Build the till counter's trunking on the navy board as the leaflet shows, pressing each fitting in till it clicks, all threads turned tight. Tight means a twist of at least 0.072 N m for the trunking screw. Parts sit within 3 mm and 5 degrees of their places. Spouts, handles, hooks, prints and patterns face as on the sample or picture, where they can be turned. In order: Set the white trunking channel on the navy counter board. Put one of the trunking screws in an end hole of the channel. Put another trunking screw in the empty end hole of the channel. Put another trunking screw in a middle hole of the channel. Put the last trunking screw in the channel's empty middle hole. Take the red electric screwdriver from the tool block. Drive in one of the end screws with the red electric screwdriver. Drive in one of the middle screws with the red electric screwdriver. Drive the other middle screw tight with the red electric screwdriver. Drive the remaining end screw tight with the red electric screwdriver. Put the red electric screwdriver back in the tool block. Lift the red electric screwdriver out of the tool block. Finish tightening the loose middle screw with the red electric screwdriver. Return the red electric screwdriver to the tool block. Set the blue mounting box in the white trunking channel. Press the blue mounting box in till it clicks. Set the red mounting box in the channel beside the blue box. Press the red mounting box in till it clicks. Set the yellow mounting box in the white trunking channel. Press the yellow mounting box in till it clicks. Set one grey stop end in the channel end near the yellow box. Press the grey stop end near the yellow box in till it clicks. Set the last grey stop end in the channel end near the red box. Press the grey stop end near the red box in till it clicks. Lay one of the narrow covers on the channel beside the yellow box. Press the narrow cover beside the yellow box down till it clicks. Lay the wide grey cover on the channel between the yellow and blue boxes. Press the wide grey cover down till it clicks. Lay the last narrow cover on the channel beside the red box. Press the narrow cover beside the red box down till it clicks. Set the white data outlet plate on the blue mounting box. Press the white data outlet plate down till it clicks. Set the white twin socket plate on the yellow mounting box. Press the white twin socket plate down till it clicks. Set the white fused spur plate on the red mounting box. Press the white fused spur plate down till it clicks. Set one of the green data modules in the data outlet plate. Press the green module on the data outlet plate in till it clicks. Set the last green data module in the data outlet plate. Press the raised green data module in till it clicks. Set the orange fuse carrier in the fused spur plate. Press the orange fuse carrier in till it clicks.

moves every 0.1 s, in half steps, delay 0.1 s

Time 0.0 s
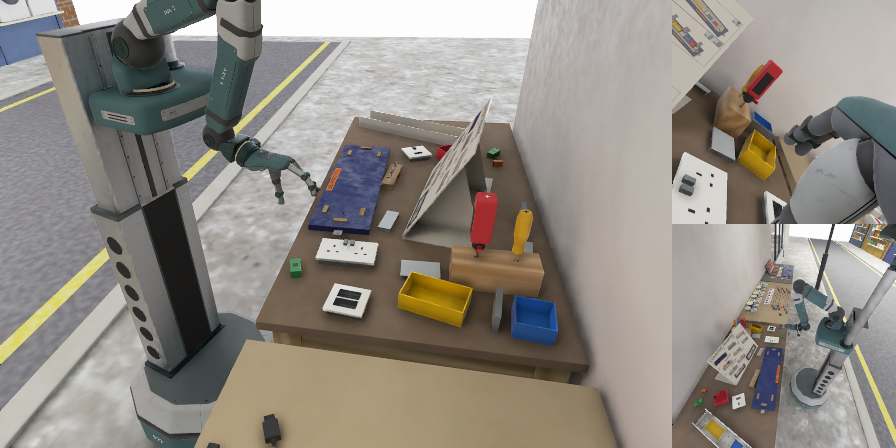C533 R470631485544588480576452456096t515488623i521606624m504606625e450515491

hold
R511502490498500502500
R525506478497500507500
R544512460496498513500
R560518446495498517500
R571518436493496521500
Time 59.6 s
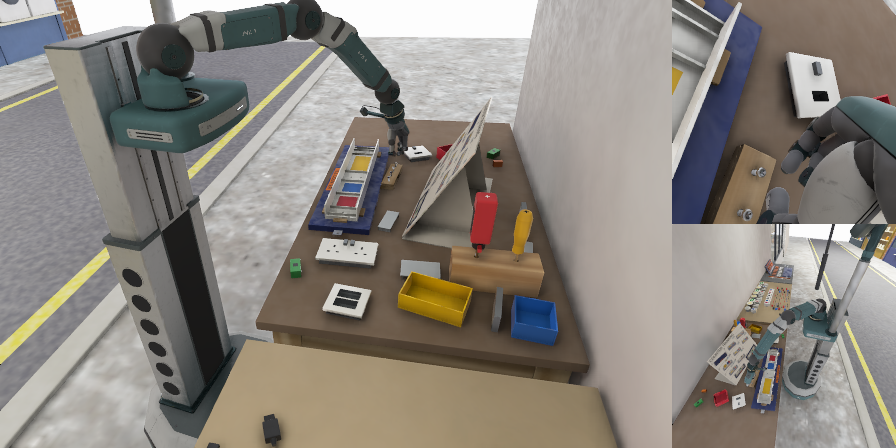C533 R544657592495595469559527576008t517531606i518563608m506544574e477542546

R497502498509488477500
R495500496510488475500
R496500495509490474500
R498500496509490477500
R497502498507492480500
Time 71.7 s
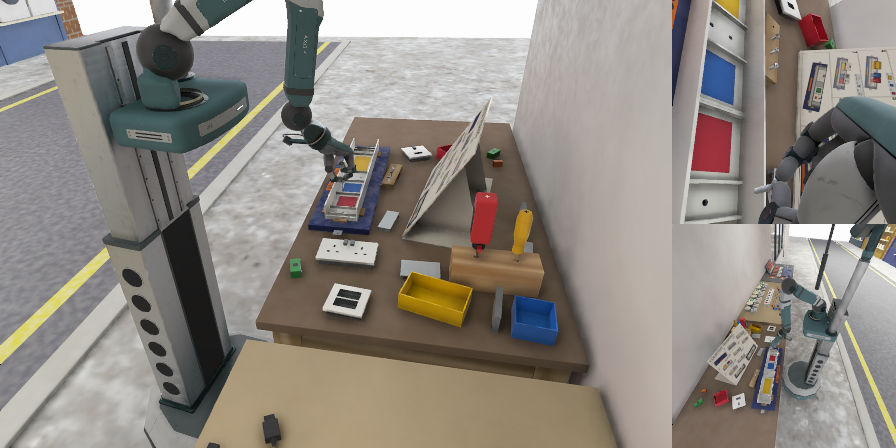C533 R499646523517595474578503562000t518536606i519554609m506545565e476505518

R501546496
R501524498
hold
hold
hold
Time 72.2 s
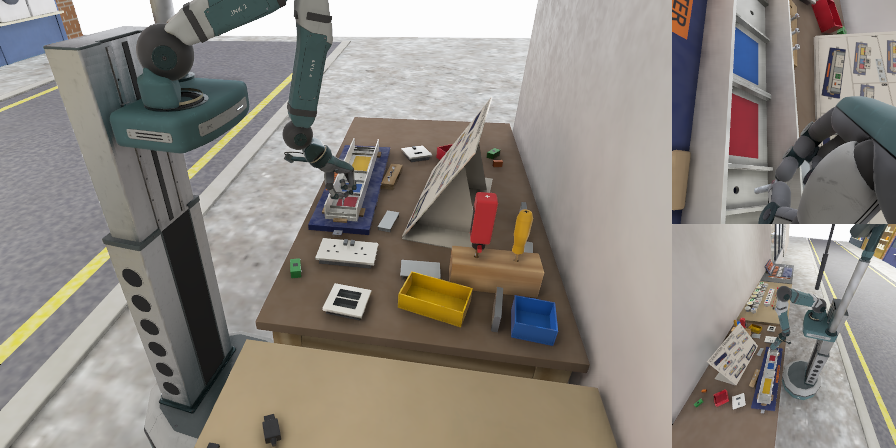C533 R500656522517595473579503562000t518536606i519554609m506545565e482516518

hold
R498502499503502500500
R498504499504504498500
R498504499505506496500
R500504500505506496500
R500504500505506496500
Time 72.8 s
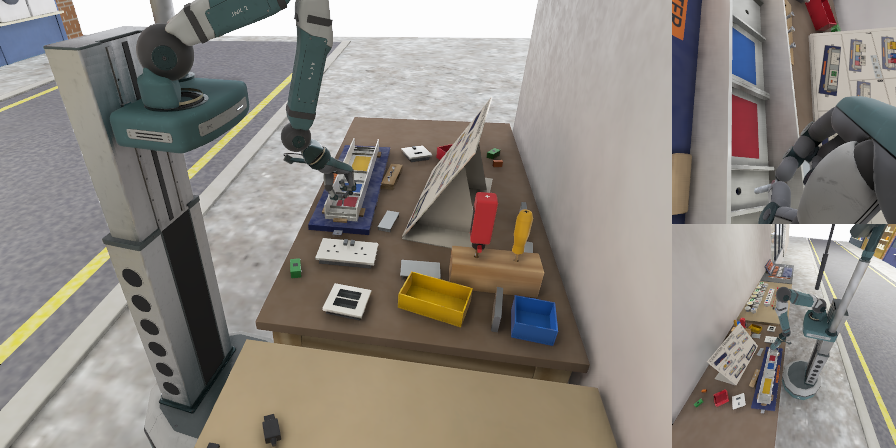C533 R499656522518595475581500559000t518536606i519554609m506545565e482518518

R501504498505506496500
R500506497504506498500
R500506500505504496500
R500504500505504496500
R500504500505506496500
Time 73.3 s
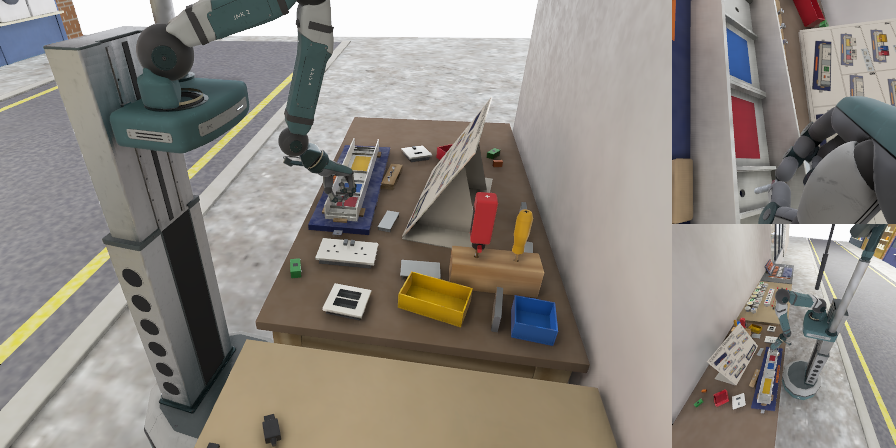C533 R499658522519596479583495555000t518536606i519554609m506545565e484521518

R500504497504506498500
R500504497504504498500
hold
hold
hold
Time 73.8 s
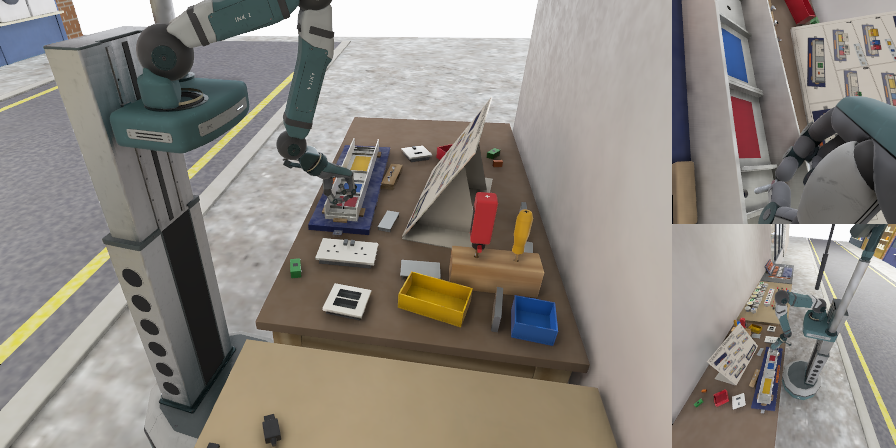C533 R499659522520596481585492552000t518536606i519554609m506545565e485523518

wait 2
R500504500
R500506500
R500508500
R500508500
R500508500
R500508500
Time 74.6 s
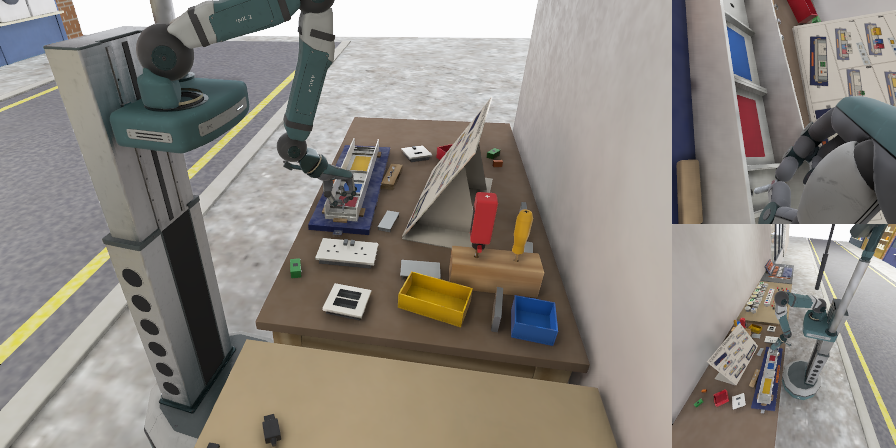C533 R499660522520596481585492552000t518536606i519554609m506545565e485525518

R500508500
R500506500
hold
hold
hold
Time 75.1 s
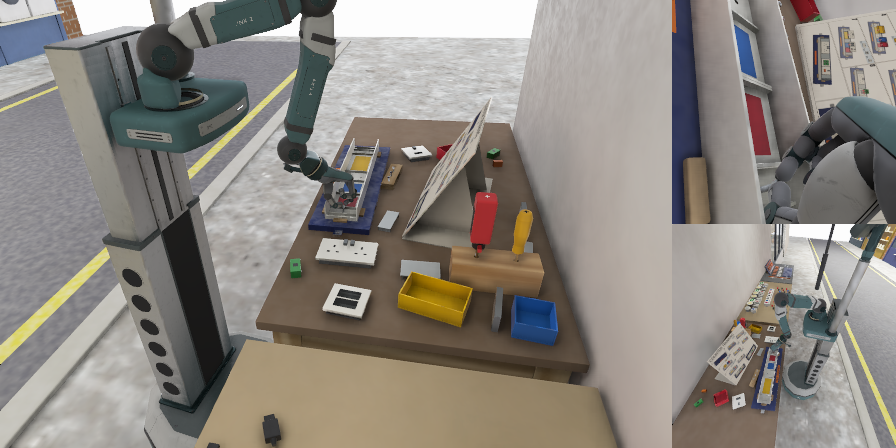C533 R500662522520596481585492552000t518536606i519554609m506545565e486527518

hold
hold
R500502500
R500504500
R500504500
R500504500
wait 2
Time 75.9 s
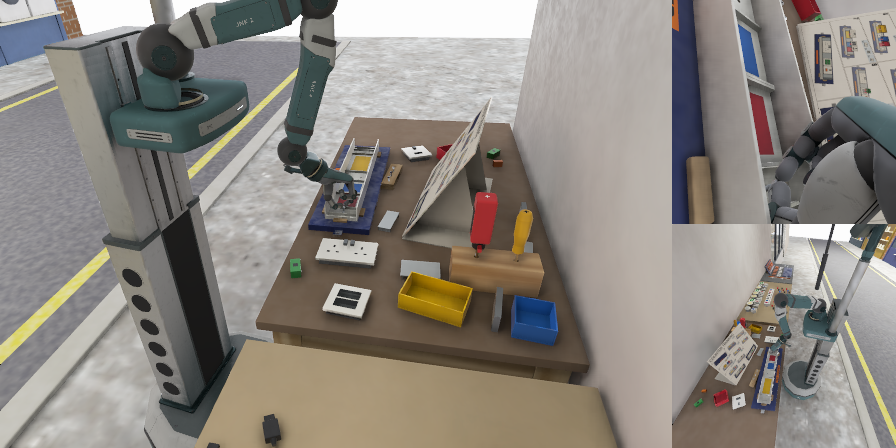C533 R500663522520596481585492552000t518536606i519554609m506545565e486528518

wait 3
R500502500
R500504500t501503499i500496498
R500504500
hold
Ri501497498
Rt500502499i500498498m500500501
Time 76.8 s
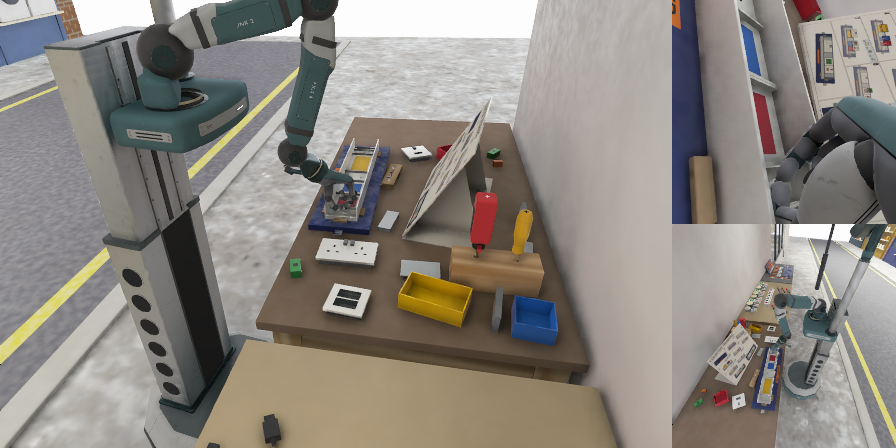C533 R500664522520596481585492552000t518536606i519554608m506545565e486528518

Rm500499502
hold
hold
Rt500501500i500499500
Rt501500500i500500501m500501499
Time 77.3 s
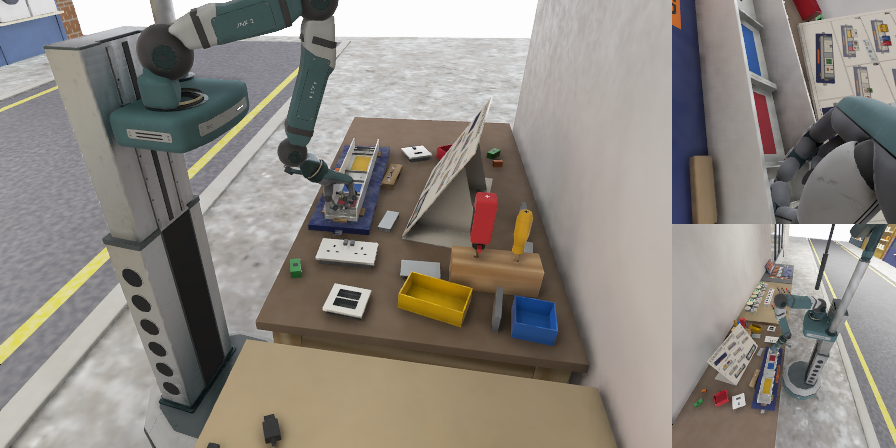C533 R500664522520596481585492552000t518536606i519554608m506543567e486528518

Rt500498500i500502500
Rt500495500i500504499
Rt499497500i499507499m500499503
Rm500499505
Rm500500505
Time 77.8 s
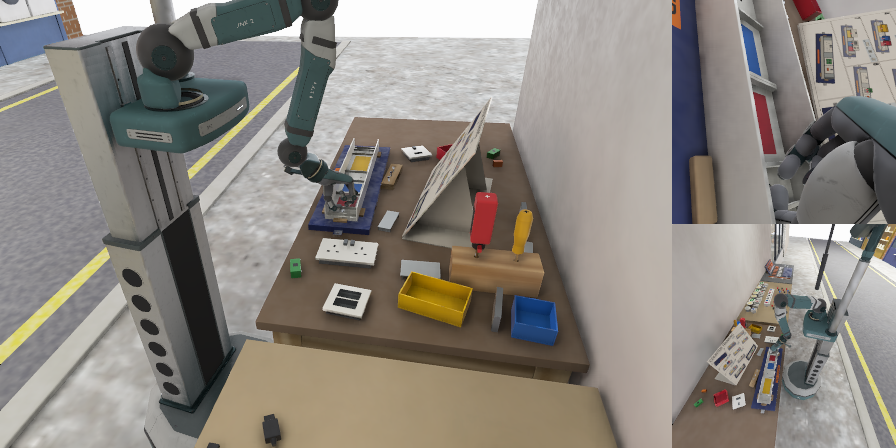C533 R500664522520596481585492552004t518532606i519558608m506544567e486528518

Rm500500505
Rm500500502
Rm500500502
hold
hold
R498492499m500500501
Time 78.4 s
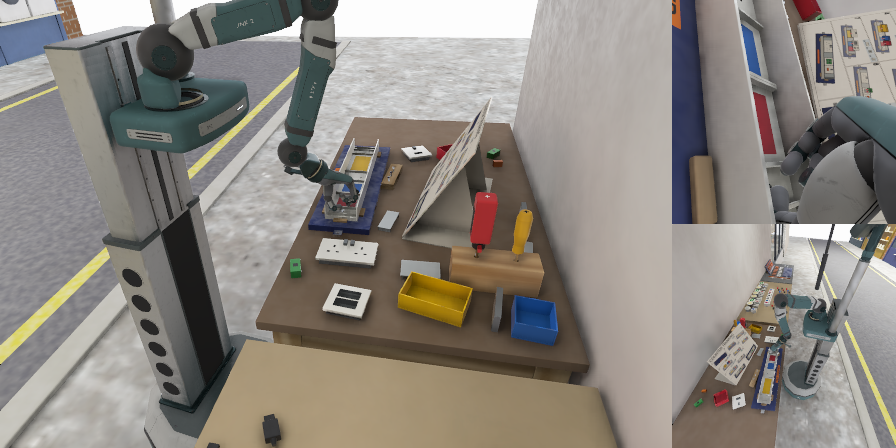C533 R500664522520596481585492552005t518532606i518562608m506543573e486528518

R498484499
R501480498
R503482500
R500490500
hold
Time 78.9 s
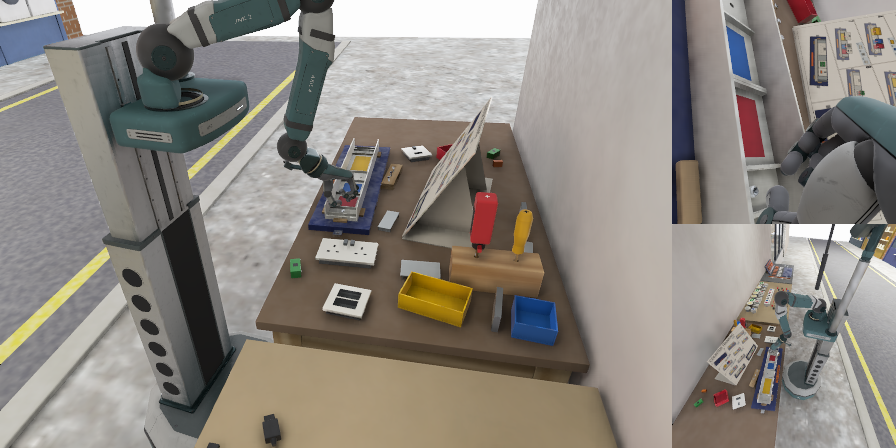C533 R500660522520596481585492552005t518532606i518562608m506543574e485525518

hold
hold
R500480500t500498500i500502500
R502460504
R519462526500496503500i500501500
R536478553501492506500
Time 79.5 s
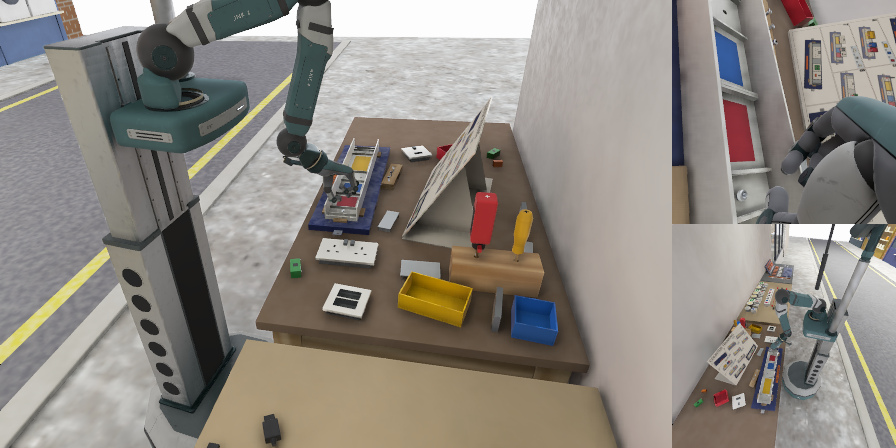C533 R500655523520596482585492553008t518531606i518564608m506543574e482517519

R551490573501488508500
R555496581501488508500
R555498584501488508500
R554500586501490508500
R555498589500490510500
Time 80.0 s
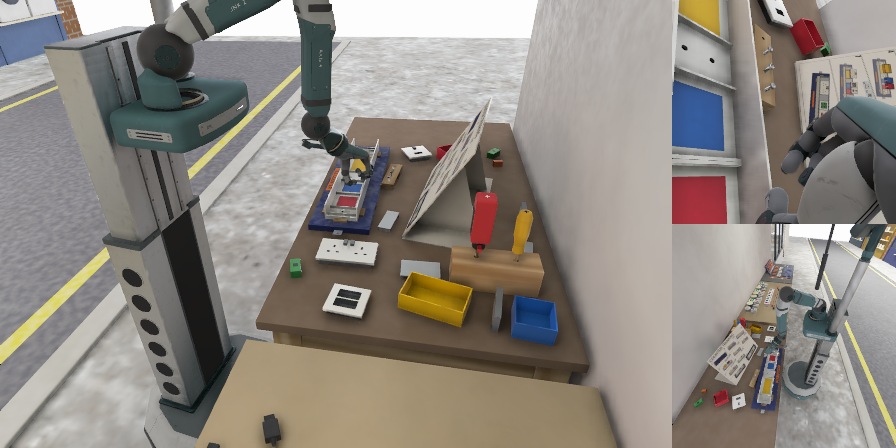C533 R512653540516597484580497560008t518531606i518563608m506543574e478513526

R555498589500492510500
R556500587501494508500
R554500586500494507500
R554498586500494507500
R553500585500496507500
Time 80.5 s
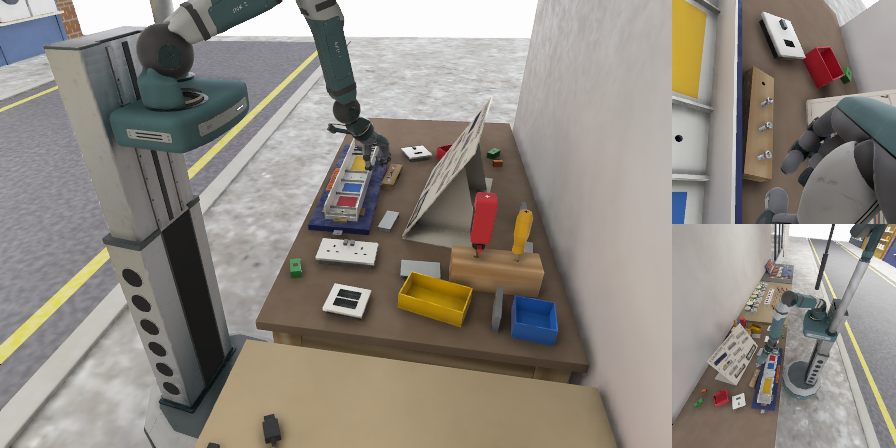C533 R527653563508598484575504566008t518531606i518563608m506543574e476517535

R550506575500496507500
R546512563
R537520541
R524524525500500500500
R512516511
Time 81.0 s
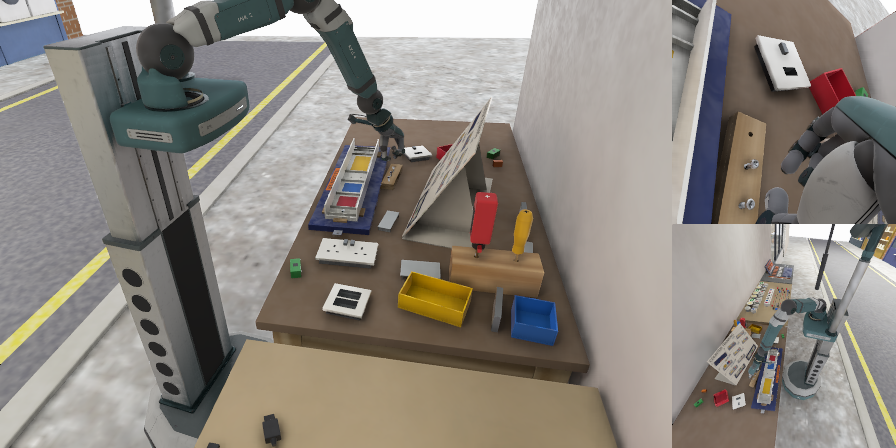C533 R540655581503599484573509568008t518531606i518563608m506543574e477528541

hold
hold
hold
R501508508500500500500
R500518517500498500500
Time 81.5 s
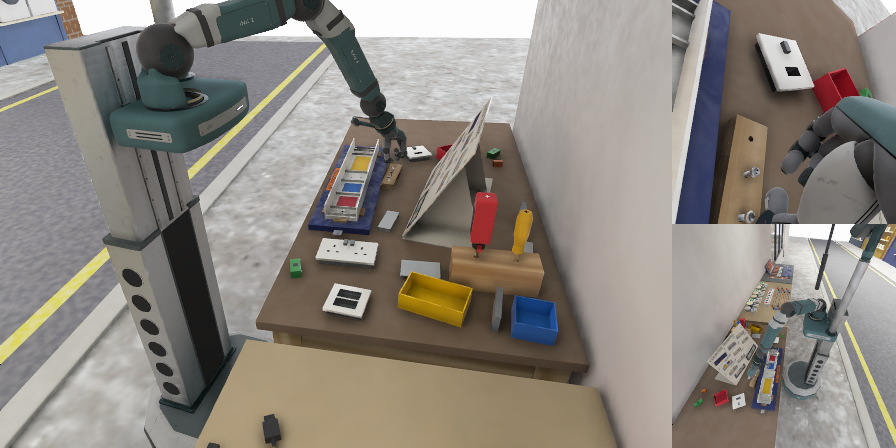C533 R541657582503599484573509568008t518531606i518563608m506543574e477531542

R500524517
R499524514500498500500
R501524508
R500520503
hold
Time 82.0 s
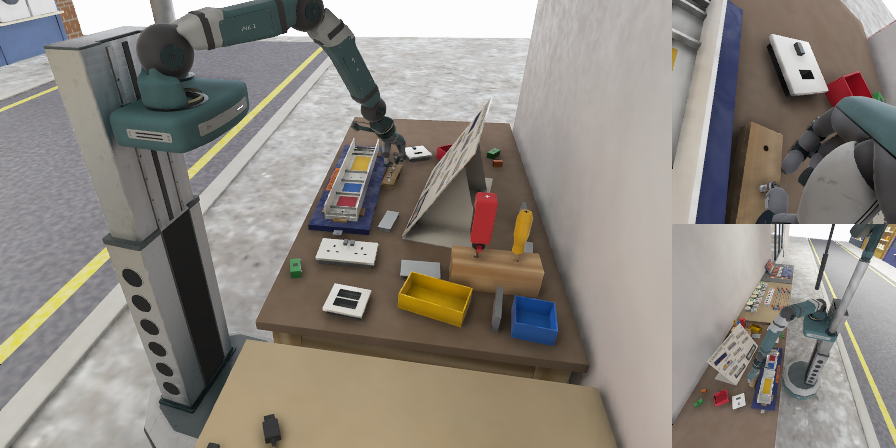C533 R542663586503599484572509569008t518531606i518563608m506543574e477538544

R500502500
hold
hold
Rt500505500i500495500
hold
Ri501495500
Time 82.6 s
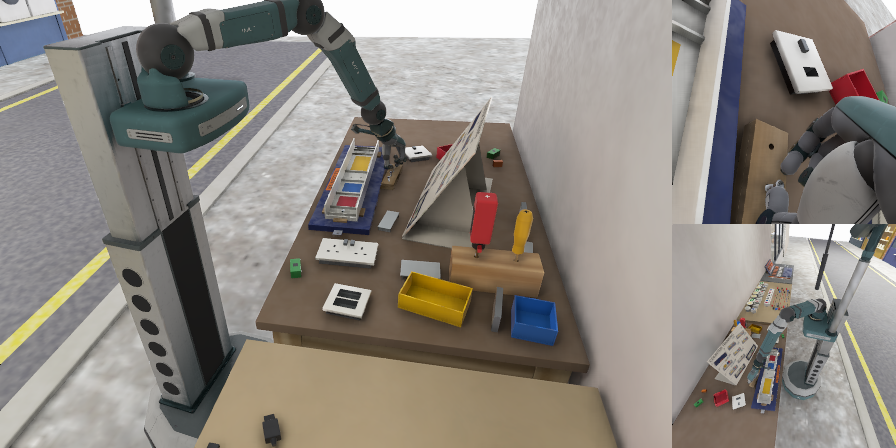C533 R542665586503599484572509569005t518533606i518561608m506543574e478539544

Ri501495500
Rt500501500i501495500
Rt500497500i500495500
Rt500498500
Rt500501499i500499499m500500499
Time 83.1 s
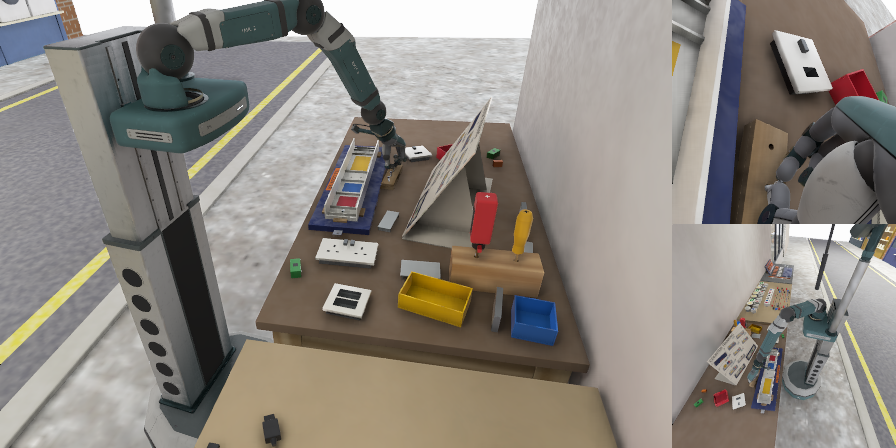C533 R542665586503599484572509569000t518534606i519554608m506543574e478539544

Rt500504498i500498498m500500497
Ri501497498
Rm500500497
Rm500500497
Rt500503499m500500497
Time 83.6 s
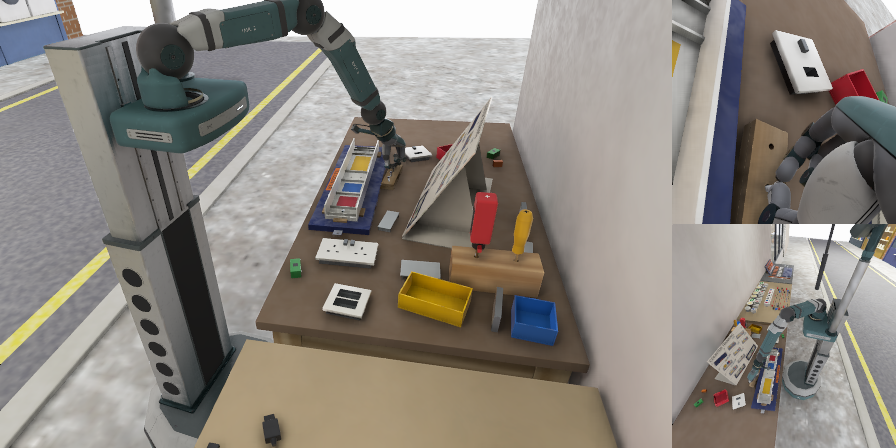C533 R542665586503599484572509569000t518535606i519554608m506543571e478539544

Rm500500497
hold
R500494500m500501498
R500484500
R500474500
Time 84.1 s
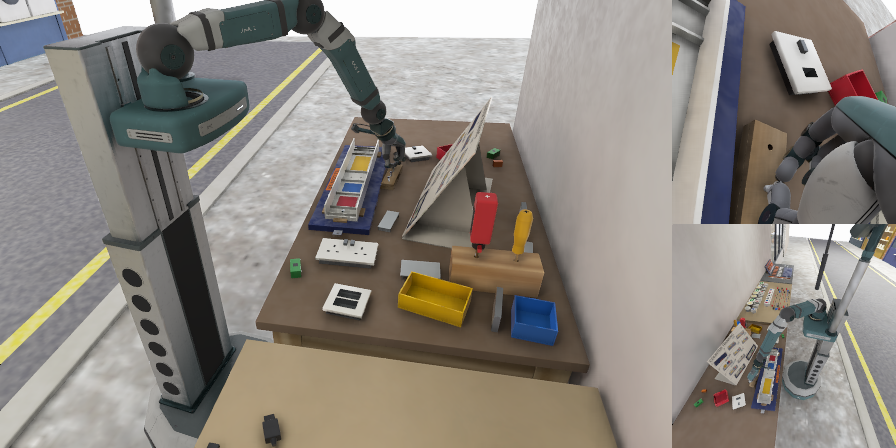C533 R542664586503599484572509569000t518535606i519554608m506544567e478539544

R498470499
R498478499
R500488500
hold
hold
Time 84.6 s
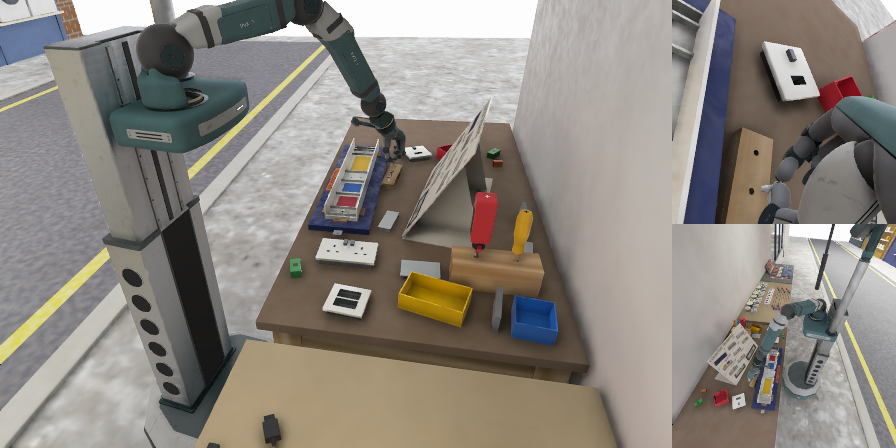C533 R542659586503599484572509569000t518535606i519554608m506544566e477534543

R500480500
R500454500
R498428506500498500500
R491418513498494499500
R476430540496486499500
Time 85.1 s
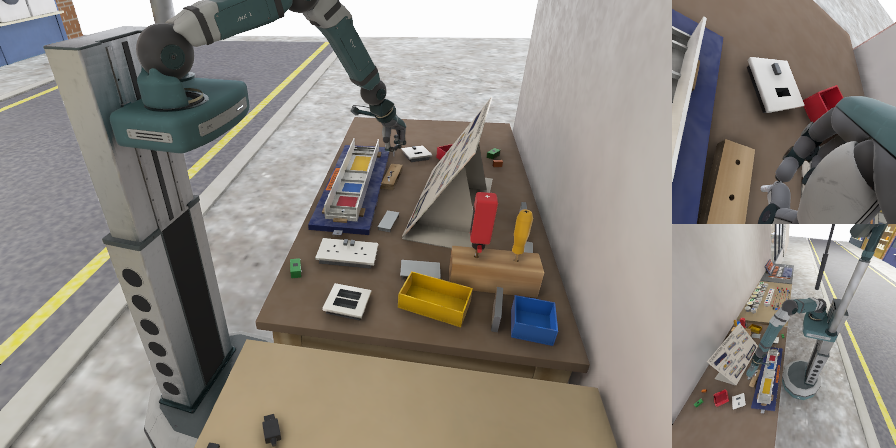C533 R541648587504599484571509570000t518535606i519554608m506544566e475526543

R462452566494478501500
R452476584492474501500
R447492590493472500500
R446502592493470500500
R447504590493472500500
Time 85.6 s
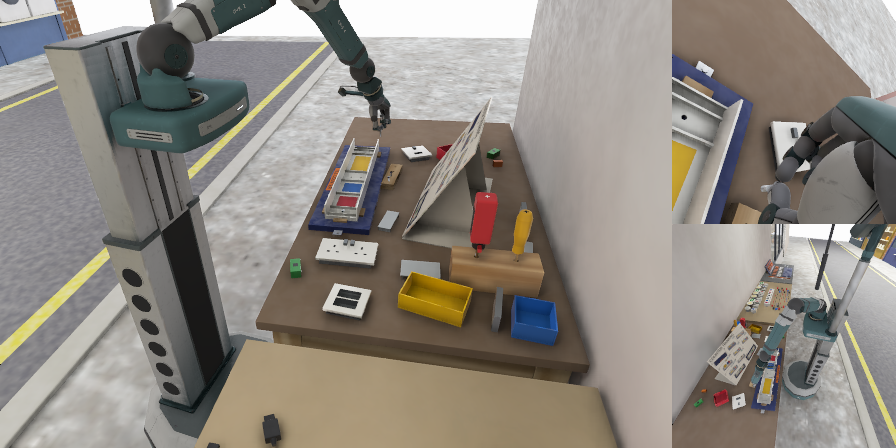C533 R530639606508597479554513583000t518535606i519554608m506544566e467520549

R448516586493474500500
R454534578494476498500
R471554551497484498500
R485566524
R493560507500498500500
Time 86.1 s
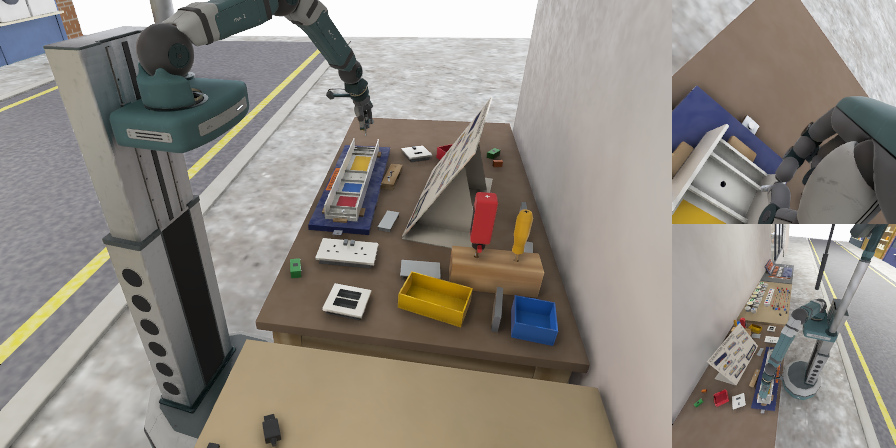C533 R520648624513596476537518591000t518535606i519554608m506544566e462531560

R496546502
R497526500
hold
hold
hold
R501500498502504501500
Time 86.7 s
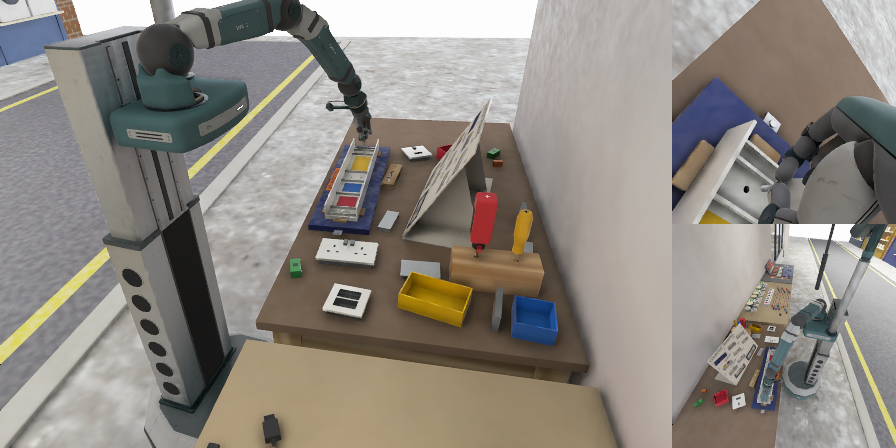C533 R520656624513596476536518592000t518535606i519554608m506544566e463539561

R503504500503508502500
R503504500502508504500
R501504498502508504500
R501504498502508504500
R501504498502508504500
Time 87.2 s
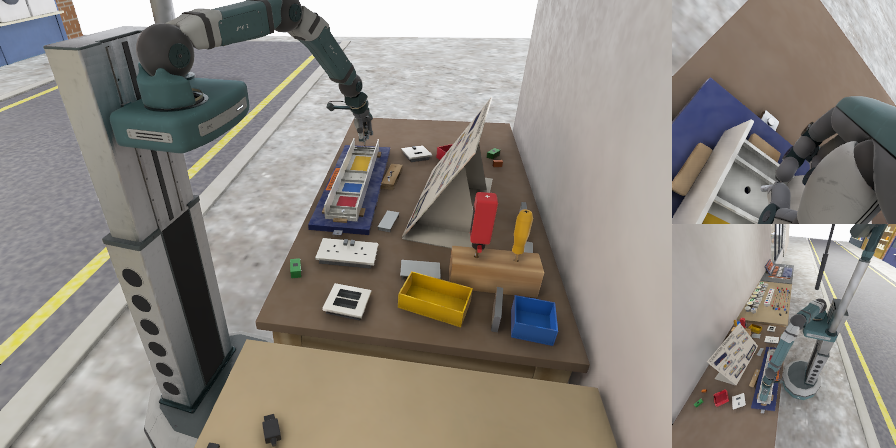C533 R520657624510597477541517590000t518535606i519554608m506544566e463540561

R501504498503508502500
R501504498503508502500
R501504498502508504500
R501504498502508504500
R501506498502508504500
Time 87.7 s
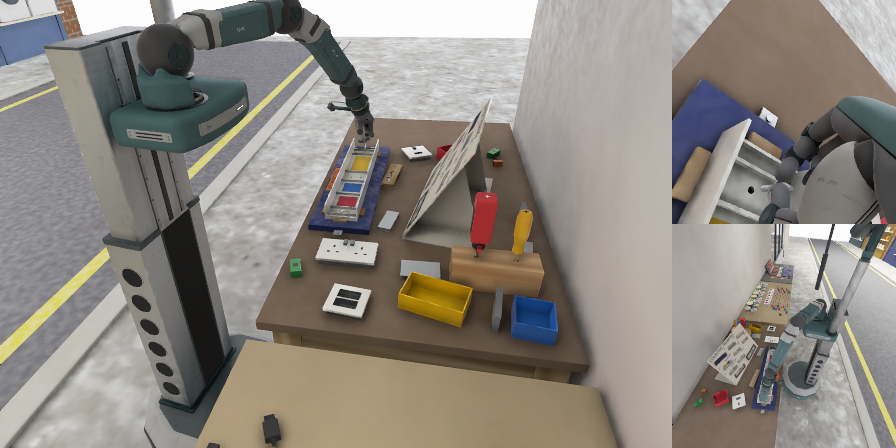C533 R520658624505598479547517587000t518535606i519554608m506544566e464542561

R501504498502506504500
R501502498502504501500
hold
hold
Rt501503498m500500499
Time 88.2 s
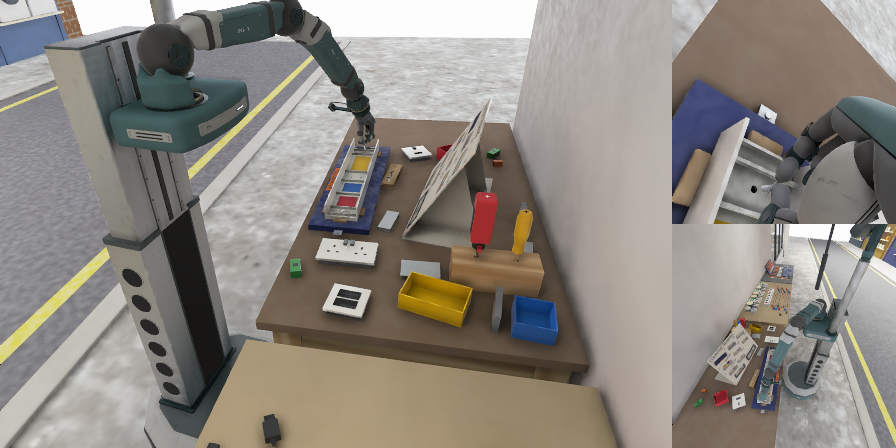C533 R520659624502598480551516584000t518535606i519554608m506544566e464542561

hold
hold
R500502500
R500506500
R500508500
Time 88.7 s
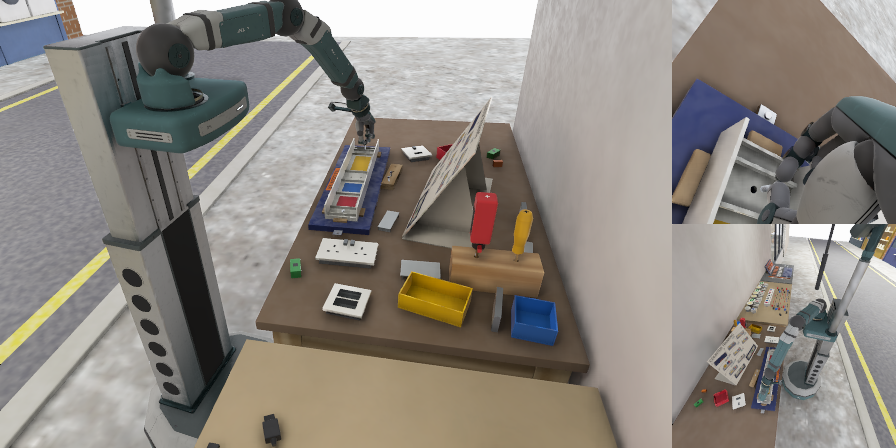C533 R520660624502598480551516584000t518535606i519554608m506544565e464543561

R500508500
R500508500
R500508500
R500508500
R500506500
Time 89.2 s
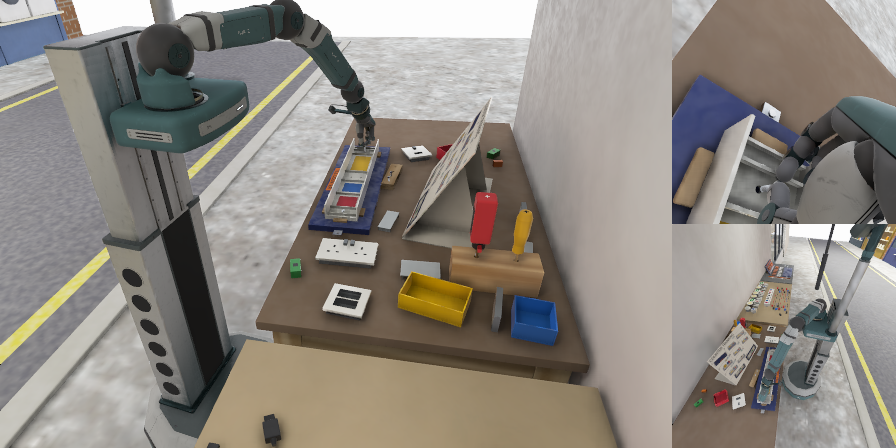C533 R521662624502598480551516584000t518535606i519554608m506544565e464545561

hold
hold
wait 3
R498502499
R498504499
R500504500
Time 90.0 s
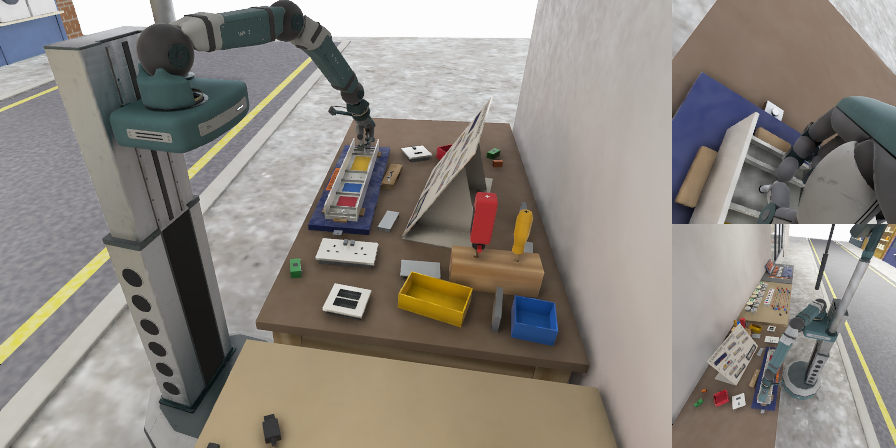C533 R520663624502598480551516584000t518535606i519554608m506544565e464546561

R500504500
hold
hold
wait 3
R500502500
R500504500
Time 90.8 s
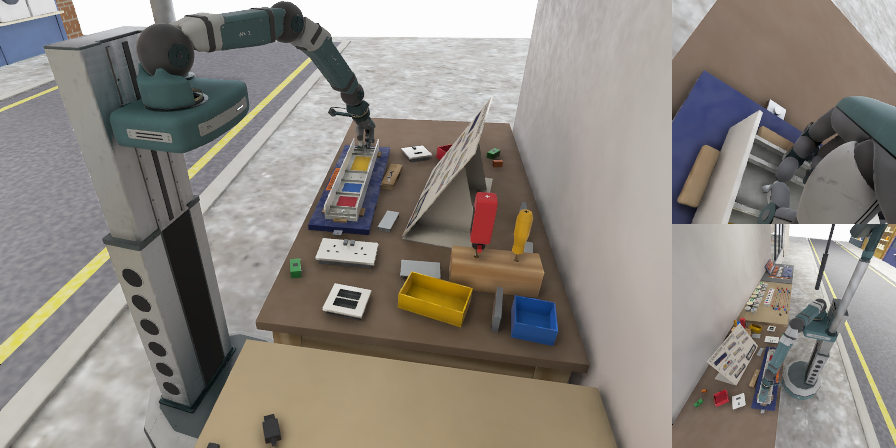C533 R520664624502598480551516584000t518535606i519554608m506544565e464547561

hold
hold
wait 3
Rt500502500i500498499
Rt500499500i500499500
Rt500498500i500502500
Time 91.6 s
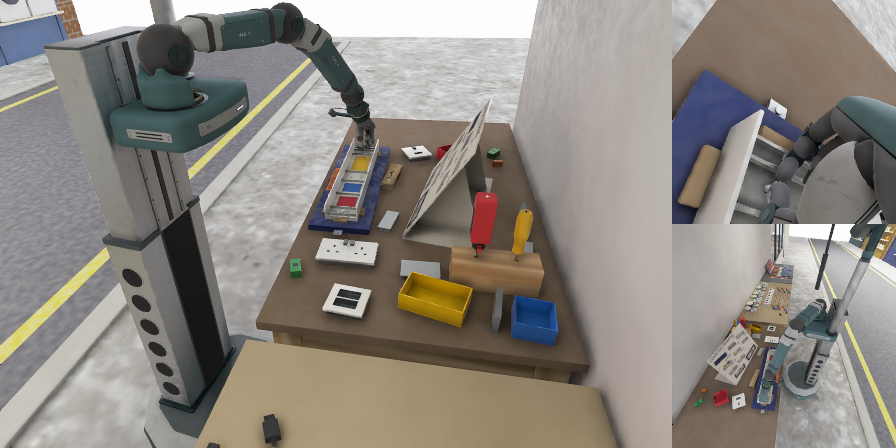C533 R520664624502598480551516584000t518535606i519554608m506544565e464547561

Rt500495501i500505500
Rt500497500i499508500m500500501
Rt499500500m500499505
Ri499503500m500500506
Rm500500506
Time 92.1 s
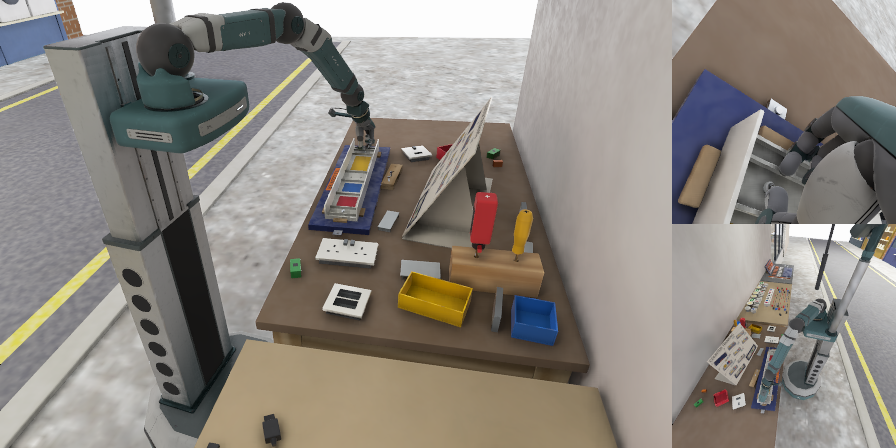C533 R520664624502598480551516584006t518532606i518561608m506544568e464547561

Rm500500504
hold
hold
R500476500m500500501
R501454496t500498500i499502500
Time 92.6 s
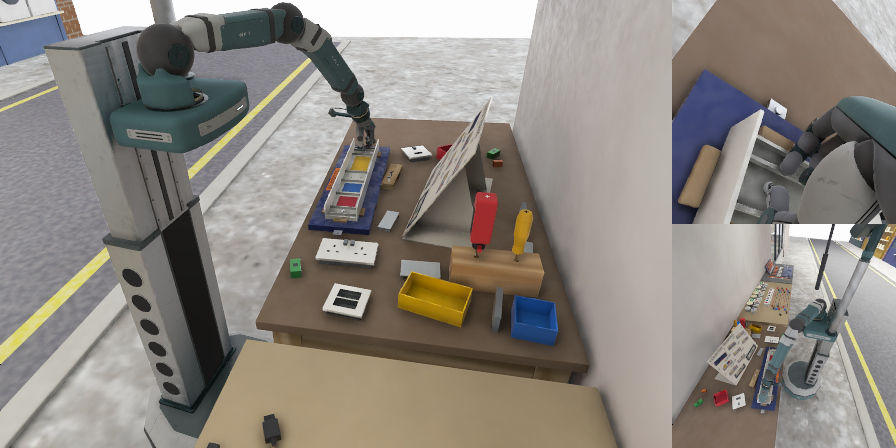C533 R520664624502598480551516584005t517532606i518562608m507544573e464547561

R509444477500502500500
R517452453500506500500i500501500
R529470425500512500500
R536490405499514502500
R540498396497516500500
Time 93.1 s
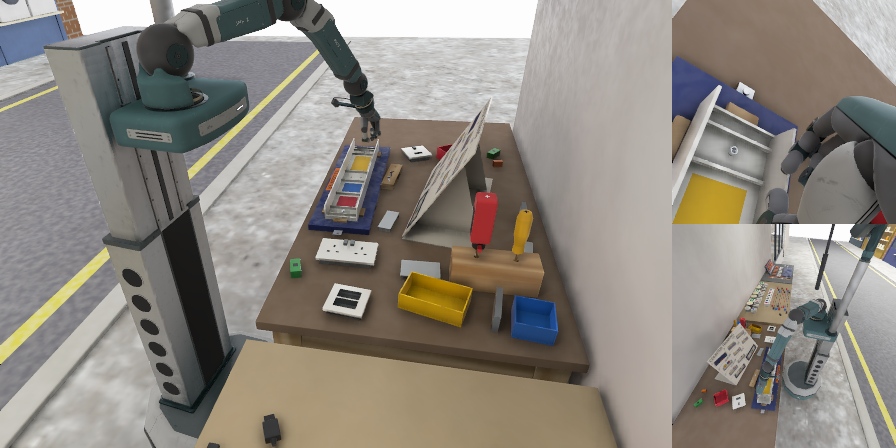C533 R525653612501598480556516581008t517531606i518563608m507544574e466533557

R540500393498516499500
R540500393498516499500
R539500395498518499500
R538502402498516499500
R532510415498514499500
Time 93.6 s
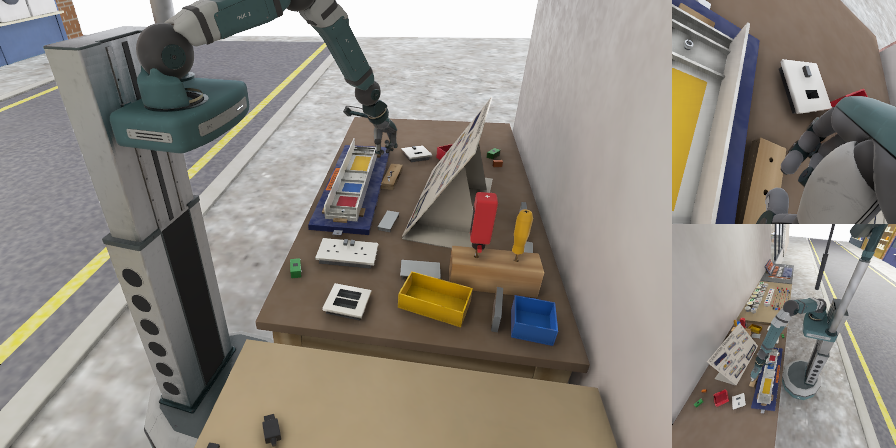C533 R535653585499598479568516571008t517531606i518563608m507544574e474526545

R523520440500510500500
R513528468499506502500
R508520486
hold
hold
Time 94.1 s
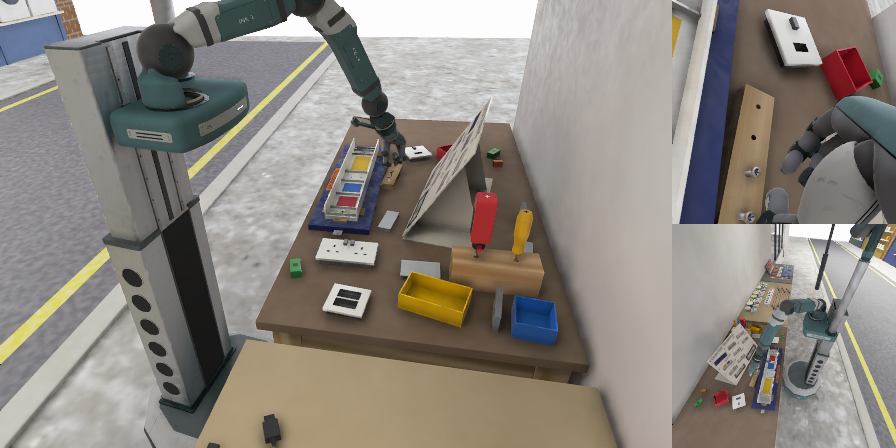C533 R539658574497598478573517567008t517531606i518563608m507544574e478528539

hold
R500508507500498500500
R498518516500496500500
R498524516
R499524512501498498500
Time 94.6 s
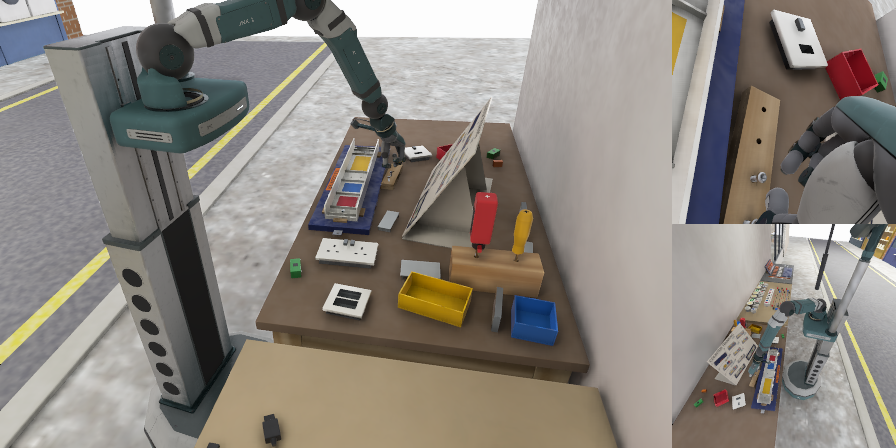C533 R539660576497598478571517568008t517531606i518563608m507544574e478531540

R498524506
R500518503
R499510502
hold
R500500500
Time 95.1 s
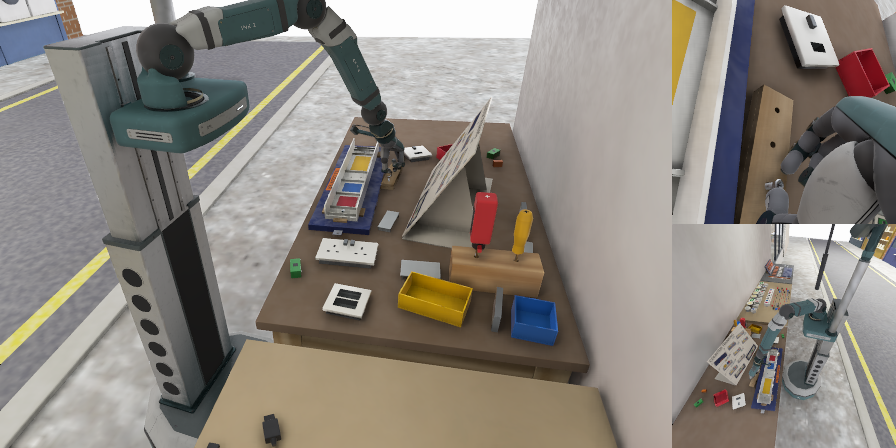C533 R539665577498598479571516568008t517531606i518563608m507544574e479535541

hold
Rt500505500i500495500
hold
Ri500495500
Ri501494500
Rt500501500i501494500
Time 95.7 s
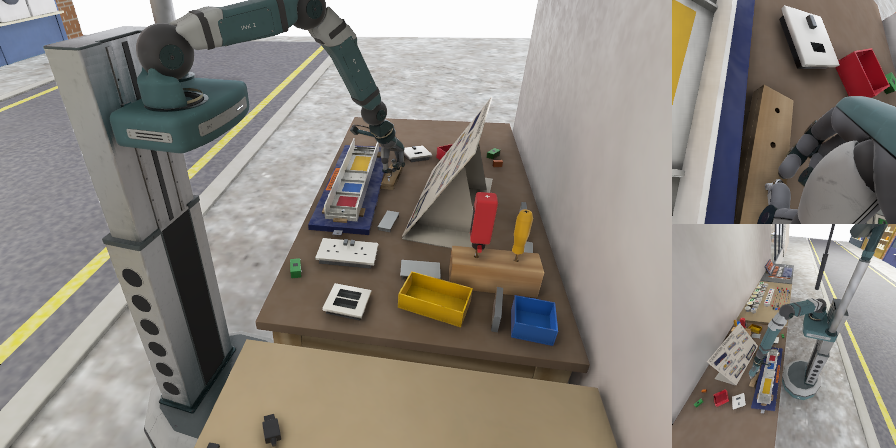C533 R539665577498598479571516568001t517535606i518558608m507544574e479536541

Rt500502500i501494499
Rt500498500i500499499
Rt501501498i501498498m500500498
Rt501502498m500500497
Rt500503498i500497498m500500497
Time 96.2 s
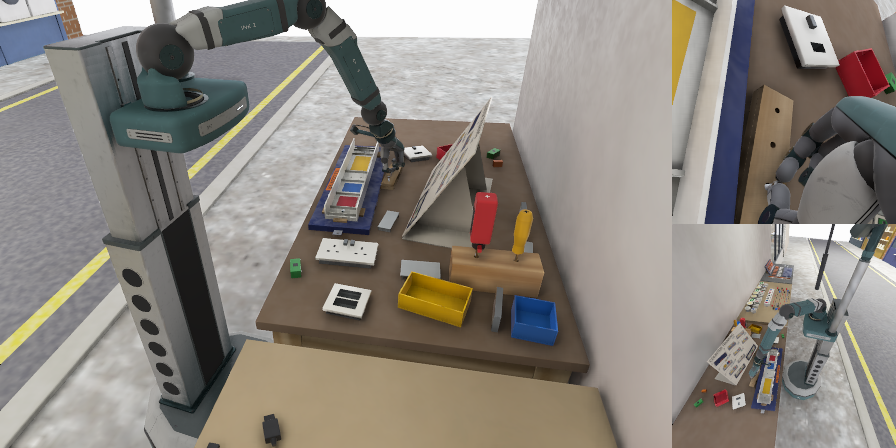C533 R539665577498598479571516568000t518534606i519554608m507544573e479536541

Rt500503499m500500497
Rm500500497
Ri501496499m500500497
R498498499i500497499m500500497
R498488499t500502499
